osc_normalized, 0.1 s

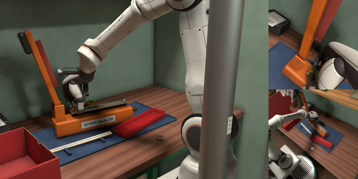R 635 104 97, 3 0 -100, 100 -4 3, 12, tips 24 43 155, 25 90 157, 9 62 104, -14 57 92, -31 55 84. Camera -309 541 507, 75 -59 -30, -62 -78 -1

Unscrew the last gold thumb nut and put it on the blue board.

[-0.004, -0.001, -0.001, -0.009, 0.003, -0.115, 0.83, 0.000, 0.000, 0.000, 0.000, 0.000, 0.000, 0.000, 0.000, 0.000, 0.000, 0.000, 0.000, 0.000, 0.000, 0.000]
